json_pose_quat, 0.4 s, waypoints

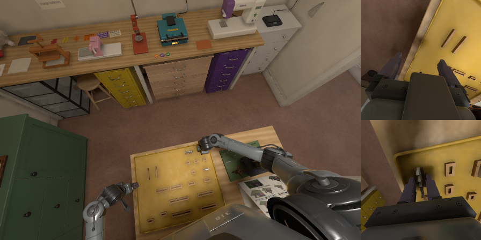R 295 -228 39, 0 0 -100, -98 20 0, 28. L 241 300 158, 0 0 -100, 7 -100 0, 93. Base. Head -23 69. Camera 211 -22 1050, 33 -14 -93, -39 -92 0
{"right": {"position": [0.295, -0.228, 0.039], "rotation": [0.001, -0.633, 0.774, -0.002], "gripper": 0.028}, "left": {"position": [0.241, 0.300, 0.158], "rotation": [0.001, 0.999, 0.033, 0.000], "gripper": 0.093}, "base": [0.000, 0.000, 0.000], "head": [-0.400, 1.200]}

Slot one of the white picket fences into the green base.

{"right": {"rotation": [0.002, -0.636, 0.772, -0.002], "gripper": 0.000}, "left": {"rotation": [0.001, 1.000, 0.029, -0.001]}, "base": [0.000, 0.001, 0.000]}
